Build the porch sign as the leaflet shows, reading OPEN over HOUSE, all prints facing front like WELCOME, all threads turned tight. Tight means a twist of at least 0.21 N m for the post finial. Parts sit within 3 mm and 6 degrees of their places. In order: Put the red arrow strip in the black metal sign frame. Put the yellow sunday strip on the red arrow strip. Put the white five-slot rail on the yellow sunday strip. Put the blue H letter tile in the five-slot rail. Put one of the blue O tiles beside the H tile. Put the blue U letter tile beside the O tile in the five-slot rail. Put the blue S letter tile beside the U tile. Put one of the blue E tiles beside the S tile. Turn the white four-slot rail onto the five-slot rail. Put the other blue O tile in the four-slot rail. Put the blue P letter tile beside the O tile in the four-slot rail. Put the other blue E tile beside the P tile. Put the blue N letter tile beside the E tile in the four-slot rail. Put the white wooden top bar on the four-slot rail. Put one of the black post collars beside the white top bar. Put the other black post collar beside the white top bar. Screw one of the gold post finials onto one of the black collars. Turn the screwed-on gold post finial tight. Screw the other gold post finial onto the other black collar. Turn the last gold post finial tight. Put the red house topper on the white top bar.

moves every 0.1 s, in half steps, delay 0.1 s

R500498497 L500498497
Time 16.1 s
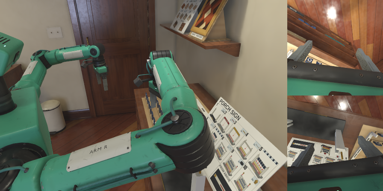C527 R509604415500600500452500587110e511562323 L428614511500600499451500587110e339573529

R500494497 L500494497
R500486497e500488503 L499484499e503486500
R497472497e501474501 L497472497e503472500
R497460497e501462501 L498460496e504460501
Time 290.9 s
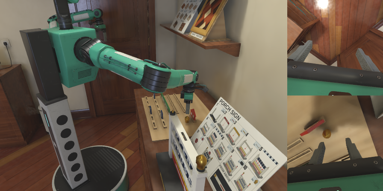C527 R555652495500600500477500403052e504570422 L401573672500600499433500574110e309533671

R503522517
R499512504
R497504500
hold
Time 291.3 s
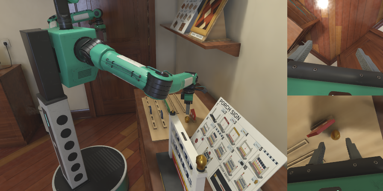C527 R556657501500600500477500403052e505578426 L401573672500600499433500574110e309533671

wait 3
R500498497
hold
hold
R499498499
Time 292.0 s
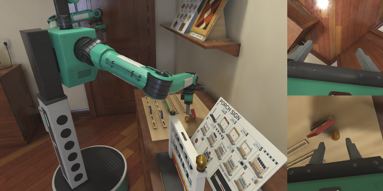C527 R556657500501600500477500403052e505578426 L401573672500600499433500574110e309533671

hold
R499500499
R497514500
R496532499
R496544499
R497548500
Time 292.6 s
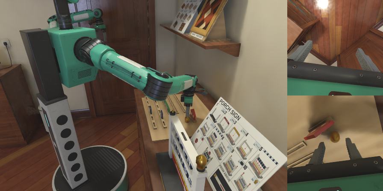C527 R556661500501600499477500403052e505580427 L401573672500600499433500574110e309533671

R497546500
R497538500
R499528499
R499518499
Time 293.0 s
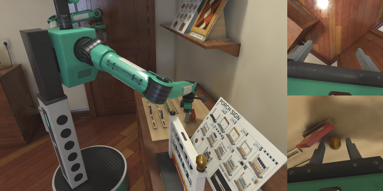C527 R556671500500600500477500403052e505585429 L401573672500600499433500574110e309533671

R500508500
hold
hold
R497498500500500500460
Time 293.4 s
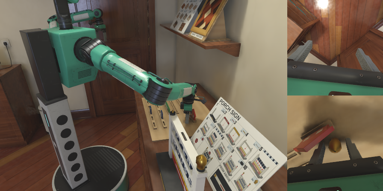C527 R556673500501600500477500403052e505586429 L401573672500600499433500574110e309533671

R497498500500500500460
R499498499500500500460
R499498499500500500471
hold
hold
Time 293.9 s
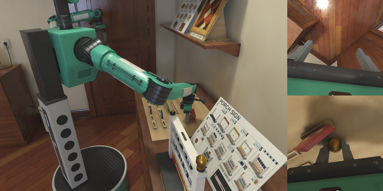C527 R556673500500600499477500403029e505586429 L401573672500600499433500574110e309533671

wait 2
R496482496
R494466489500498500500
R488448472500494500500
R480436457500486500500
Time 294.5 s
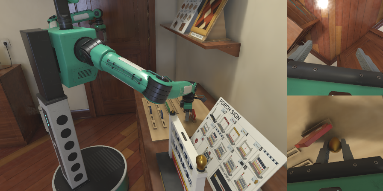C527 R555668499501600500478500402029e505584428 L401573672500600499433500574110e309533671

R476422444500476500500
R474414437500468500500
R474418434500462500500
R474428437501460501500
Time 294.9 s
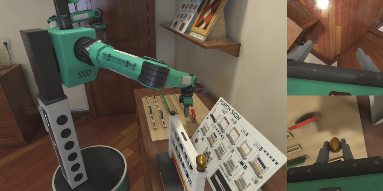C527 R551652487501600499497499400029e501564419 L401573672500600499433500574110e309533671

R473438438500460503500
R472442440499460501500e466404484
R472444443500460500500e460414484
R473444444500462500500
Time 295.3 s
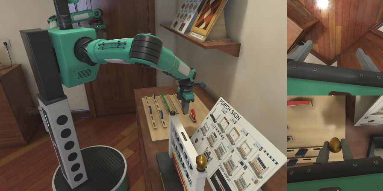C527 R545640475501600499526499404029e495540414 L401573672500600499433500574110e309533671

R473446444500462500500
R472448446500460500500
R472448446500460500500
R470448444499460501500
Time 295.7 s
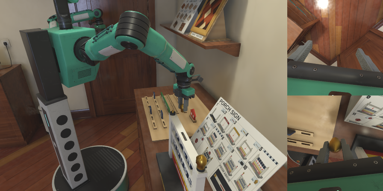C527 R540629463501600500553499415029e485523411 L401573672500600499433500574110e309532671

R470446441499460501500
R470444441501460501500
R469440440501462501500
R466438434500462500500
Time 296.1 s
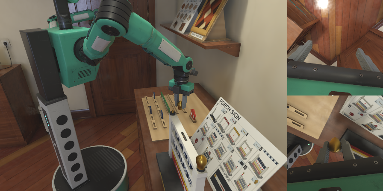C527 R534617451501600500575499434029e472511409 L401573672500600499433500574110e309532671

R463434429499462501500
R461430425499464501500e410478484
R463430426500472500500
R466436432500482500500
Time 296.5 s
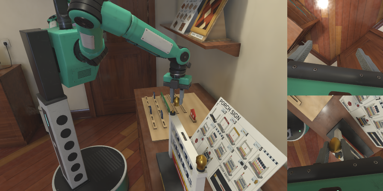C527 R527604436501600500590499456029e454504406 L401573672500600499433501574110e309532671

R472454446
R481472462
R491498480
R496518493500498500500
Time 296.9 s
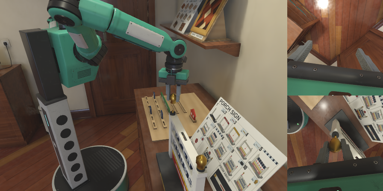C527 R522595426500600500592499460029e440501405 L401573672500600499433501574110e309532671

R499518499
hold
hold
hold
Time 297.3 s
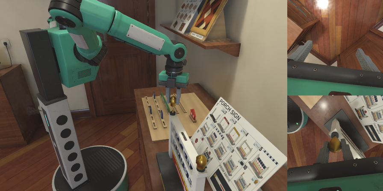C527 R522598425500600500592500461029e441502404 L401573672500600499433500574110e309532672

hold
hold
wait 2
R497502500
R497506500
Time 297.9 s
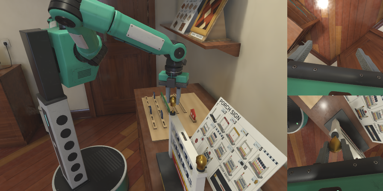C527 R522598425500600500592499461029e441502404 L401573672500600499433500574110e309532671

R499508499
R499508499
R499508499
R499508499
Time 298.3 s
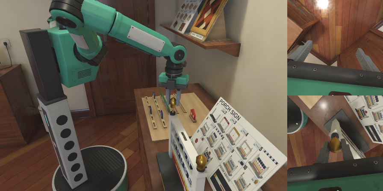C527 R522600425500600500592499461029e442503404 L401573672500600499433500574110e309532671

R499508499
R499508499
R497510500
R497510500
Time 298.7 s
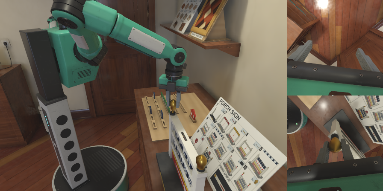C527 R522602425500600500592500461029e443503404 L401573672500600499433500574110e309532671

R499508499
R499508499
R497508500
R497510500
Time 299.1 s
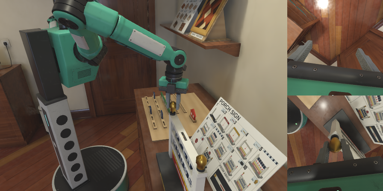C527 R522604425500600499592499461029e444504404 L401573672500600499433501574110e309532671

R499510499
R500510500
R497498500
hold
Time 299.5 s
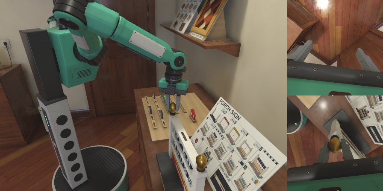C527 R522606425500600499592499461029e445504404 L401573673500600499433501574110e309532671

hold
hold
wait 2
R499498501500532500504
R499498501500564500500
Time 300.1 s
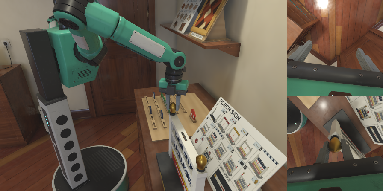C527 R522606425500600499592499461029e444504404 L401573672500600499433500574110e309532671

R499498501500588500500
R499498501500600500500
R499498501500606500500
R500498500500608500500
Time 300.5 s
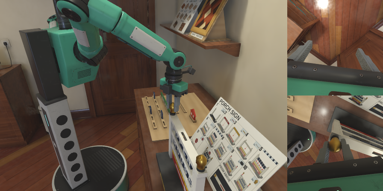C527 R522606425500600499555499417029e447498408 L401573672500600499433500574110e309532672

R500498500500608500500e525464535
R500498500500602500500
R500498500500578500500
R500498500500552500500
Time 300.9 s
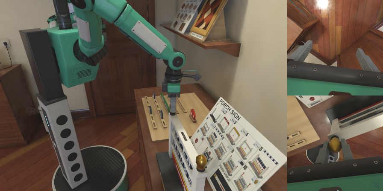C527 R522606425500600500482500402029e452490416 L401573672500600499433500574110e309532672

R500498500500538500500
R500498500500536500500
R500498500500536500500
R500498500500540500500
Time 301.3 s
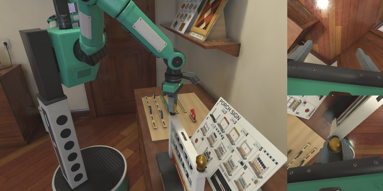C527 R522606425500600500450500413029e455486420 L401573672500600499433500574110e309532672

R500498500500564500500
R500498500500590500500
R500498500500604500500e534472551
R500498500500606500500
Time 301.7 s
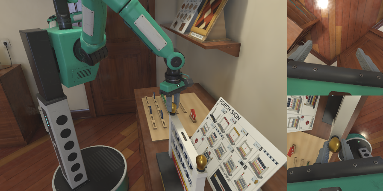C527 R522606425500600500417500445029e460482427 L401573672500600499433500574110e309532671

R499498499500608500500
R499498499500608500500
R499498499499608501500
R499498499499606501500e541486556
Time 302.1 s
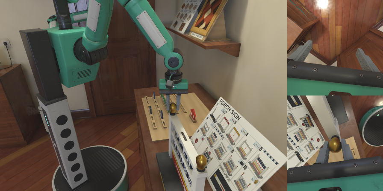C527 R522606426501600500402501520029e467477438 L401573672500600499433500574110e309532671

R499498499499606501500
R497498500500606500500e523496531
R497498500500608500500e509500511
R497500500500606500500e501502501
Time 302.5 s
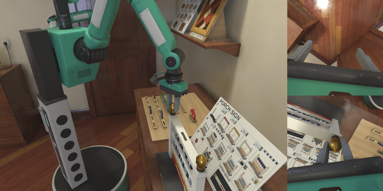C527 R522606426500600500445501583029e474475448 L401573673500600499433500574110e309532671

R497500500500594500500e501502501
R499500501501576501500e503502500
R499500501501546501500
hold
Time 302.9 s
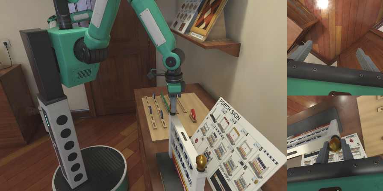C527 R522606426500600500510500600029e474475449 L401573672500600499433500574110e309532671

hold
hold
R499498499500500500500
hold
hold
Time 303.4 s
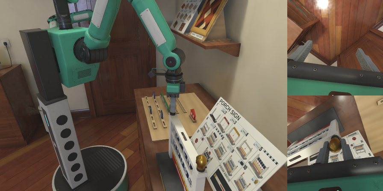C527 R522606426500600500518500598029e475475449 L401573672500600499433500574110e309532671

hold
R499498499500498500510
R499498499500498500509
hold
R497500500500500500500
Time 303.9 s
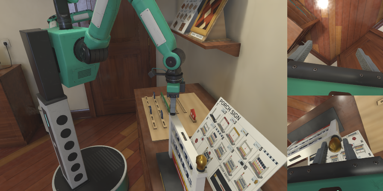C527 R522606426500600500518500598038e475475449 L401573673500600499433500574110e309532671

R497500500500498500500
R497500500500474500500
R497498500501444499500
R497498500501420499500
R499500499500404500500e466512449
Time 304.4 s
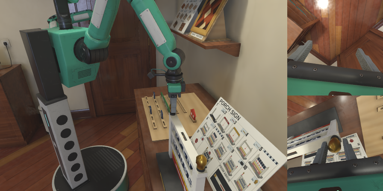C527 R522606426500600500498500600038e473475446 L401573673500600499433501574110e309532671

R499500499500396500500
R499498499500396500500
R499498499500396500500
R499500501500396500500
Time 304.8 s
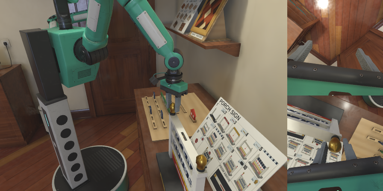C527 R522606426500600500432500573038e465478435 L401573672500600499433501574110e309532671

R499498499500396500500e465530444
R499498499500396500500
R499500499500394500500
R497500500500394500500
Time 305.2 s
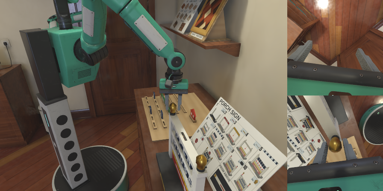C527 R522606426500600500400500506038e457484424 L401573672500600499433501574110e309532671

R497498500500396500500e468540453
R499498499500396500500
R499498499501396499500
R499500499501394499500
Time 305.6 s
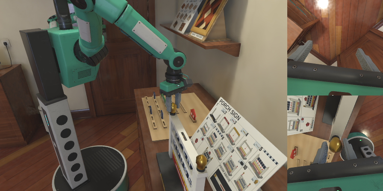C527 R522606426500600499424500435038e451492414 L401573672500600499433501574110e309533671

R497500500500394500500
R497498500499396499500
R499498499500396500500
R499498499500394500500e484540471
